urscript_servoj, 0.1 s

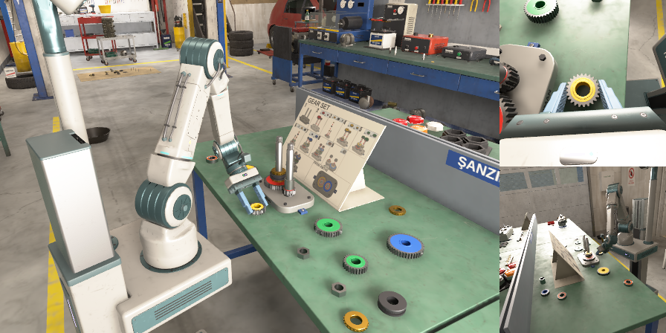R joints -20 27 9 133 -51 60 -19, 378 15 16, 1 -70 -71, -100 -1 0, 54. Torso joints 467. Base. Camera -276 -767 644, 56 70 -43, 77 -63 -2
servoj([-0.3547, 0.4702, 0.1629, 2.3250, -0.8923, 1.0387, -0.3263])
rq_move(131)
set_torso([0.467])
set_base([0.000, 0.000, 0.0000])

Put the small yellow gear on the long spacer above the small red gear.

servoj([-0.3543, 0.4559, 0.1660, 2.3273, -0.8907, 1.0449, -0.3392])
rq_move(158)
set_base([0.000, 0.000, 0.0001])
